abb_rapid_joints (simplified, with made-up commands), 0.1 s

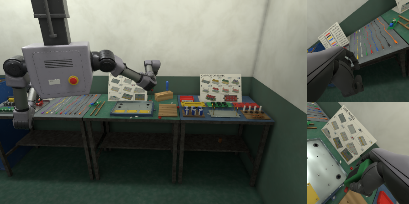R joints 23 51 79 55 -69 -12, 545 -600 1047, 0 0 -100, 100 5 0, 35, tips 15 20 124, 23 71 126, 5 71 126, -13 69 121, -32 65 109. L joints 2 12 125 10 -89 6, 459 309 1007, 0 0 -100, -100 0 0, 6, tips 16 -31 108, 22 -61 109, 5 -43 74, -11 -40 66, -27 -38 60. Torso joints 552. Base. Camera -1091 -211 1599, 89 -22 -40, -25 -97 -1
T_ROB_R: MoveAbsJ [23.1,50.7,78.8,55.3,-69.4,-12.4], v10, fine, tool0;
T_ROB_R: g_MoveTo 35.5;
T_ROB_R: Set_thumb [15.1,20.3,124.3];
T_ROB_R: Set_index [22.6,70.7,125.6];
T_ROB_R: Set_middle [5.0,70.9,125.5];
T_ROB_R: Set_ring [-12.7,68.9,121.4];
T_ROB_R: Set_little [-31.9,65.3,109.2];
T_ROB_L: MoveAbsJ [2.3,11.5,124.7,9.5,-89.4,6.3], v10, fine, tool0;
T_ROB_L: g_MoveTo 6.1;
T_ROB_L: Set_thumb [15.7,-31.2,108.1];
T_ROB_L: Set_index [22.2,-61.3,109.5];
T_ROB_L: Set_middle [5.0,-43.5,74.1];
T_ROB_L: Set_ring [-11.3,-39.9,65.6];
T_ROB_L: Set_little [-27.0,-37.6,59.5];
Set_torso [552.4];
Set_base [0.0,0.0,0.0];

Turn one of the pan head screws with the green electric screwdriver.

T_ROB_R: MoveAbsJ [23.6,50.6,78.4,55.2,-69.7,-12.7], v200, fine, tool0;
T_ROB_R: g_MoveTo 20.5;
T_ROB_R: Set_thumb [20.2,65.3,105.3];
T_ROB_R: Set_index [20.6,44.8,116.5];
T_ROB_R: Set_middle [5.0,55.9,120.5];
T_ROB_R: Set_ring [-12.7,62.9,119.6];
T_ROB_R: Set_little [-32.1,65.2,109.2];
T_ROB_L: MoveAbsJ [2.4,11.0,124.6,9.2,-89.4,6.0], v150, fine, tool0;
T_ROB_L: g_MoveTo 6.0;
T_ROB_L: Set_thumb [15.8,-31.9,108.1];
T_ROB_L: Set_index [22.2,-60.5,109.4];
T_ROB_L: Set_middle [5.0,-43.4,73.9];
T_ROB_L: Set_ring [-11.3,-39.9,65.7];
T_ROB_L: Set_little [-27.3,-37.3,58.9];
Set_base [-9.3,39.8,-1.7];
